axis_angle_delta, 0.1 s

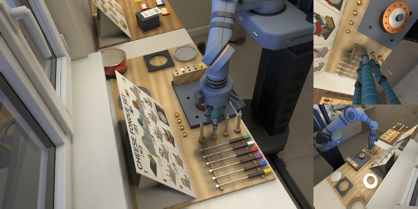R 445 385 910, 0 -1 -100, -34 -94 1, 29. Base. Camera 694 929 1662, -7 -68 -73, -96 24 -13

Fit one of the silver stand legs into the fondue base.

position: 0.0 0.0 -0.1; rotation: 0.89 -0.44 0.11 0.2
